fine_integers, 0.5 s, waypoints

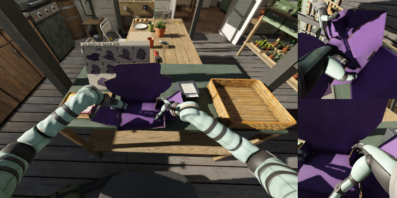R 471 -37 69, -1 74 -67, 98 -12 -15, 81, tips 13 -31 89, 21 110 90, 1 110 91. L 486 160 48, 28 2 -96, -9 100 0, 30, tips 12 -18 105, 17 -60 106, 4 -61 105. Base. Head 0 45. Camera 130 0 579, 63 0 -78, 0 -100 0
47124,-3723,6867,-18549,-15263,-6715,8060,1309,-3097,8879,2060,11011,8974,114,11017,9108,48644,15982,4758,-1259,28512,173,2997,1235,-1803,10467,1723,-6050,10550,355,-6072,10501,0,0,0,-9,7795

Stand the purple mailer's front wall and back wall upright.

47055,-3684,6538,-18492,-15096,-6522,8060,1293,-3103,8875,43,10334,9058,1351,11045,9083,43020,15896,7426,-1335,29627,119,2993,1191,-1798,10432,1727,-6057,10548,338,-6108,10571,-3,-5,1,14,7792
